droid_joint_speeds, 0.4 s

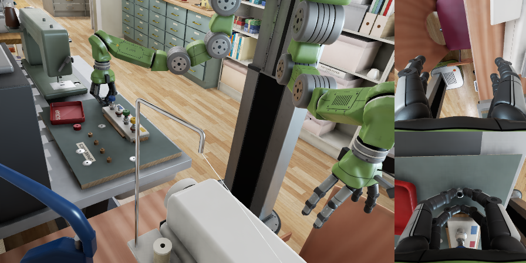R joints 33 -1 50 56 131 133 -81, 462 -443 39, 0 0 -100, -100 2 0, 8, tips 18 -12 146, 18 11 146, -18 6 143, -18 -6 143. L joints 53 -17 95 38 114 155 -135, 332 526 181, 0 0 -100, 96 -28 0, 126, tips 18 74 147, 18 -74 147, -18 -74 147, -18 74 147. Torso joints 670. Base. Camera 904 660 625, -58 -63 -52, -78 61 12

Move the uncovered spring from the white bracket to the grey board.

[0.00, 0.01, -0.05, 0.00, 0.04, -0.06, 0.04, 1.00, 0.000, 0.000, 0.000, 0.000, 0.000, 0.000, 0.000, 0.000, 0.000, 0.000, 0.000, 0.000, 0.00, 0.00, 0.00, 0.00, 0.00, 0.00, 0.00, 0.00, 0.000, 0.000, 0.000, 0.000, 0.000, 0.000, 0.000, 0.000, 0.000, 0.000, 0.000, 0.000, 0.000, 0.000, 0.000, 0.000]
